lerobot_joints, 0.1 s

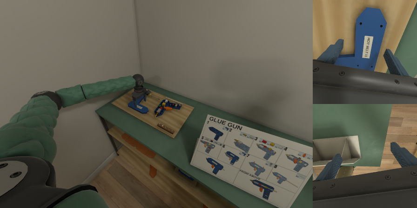R joints 101 81 -89 110 -84 100 -150, 645 -560 1168, 0 0 -100, 0 -100 0, 110. L joints 62 57 -71 98 74 -87 -73, 781 400 871, 0 0 -100, -94 35 0, 92. Torso joints 712. Base. Head 20 40. Camera 142 28 1480, 71 26 -65, 34 -94 0
{"right_j1.pos": 101.4, "right_j2.pos": 80.8, "right_j3.pos": -89.3, "right_j4.pos": 110.0, "right_j5.pos": -84.3, "right_j6.pos": 100.3, "right_j7.pos": -150.2, "right_grip.pos": 100, "left_j1.pos": 62.0, "left_j2.pos": 57.4, "left_j3.pos": -71.0, "left_j4.pos": 97.6, "left_j5.pos": 74.4, "left_j6.pos": -86.8, "left_j7.pos": -72.5, "left_grip.pos": 84, "t1.pos": 711.6, "forward.pos": 0.0, "left.pos": 0.0, "turn_left.pos": 0.0, "pan.pos": 19.9, "tilt.pos": 40.1}

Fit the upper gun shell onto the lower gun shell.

{"right_j1.pos": 101.3, "right_j2.pos": 80.8, "right_j3.pos": -89.3, "right_j4.pos": 110.0, "right_j5.pos": -84.3, "right_j6.pos": 100.2, "right_j7.pos": -150.3, "right_grip.pos": 100, "left_j1.pos": 61.8, "left_j2.pos": 59.2, "left_j3.pos": -71.2, "left_j4.pos": 97.2, "left_j5.pos": 75.0, "left_j6.pos": -85.9, "left_j7.pos": -68.5, "left_grip.pos": 84, "t1.pos": 712.6, "forward.pos": 0.0, "left.pos": 0.0, "turn_left.pos": 0.0, "pan.pos": 19.9, "tilt.pos": 40.1}
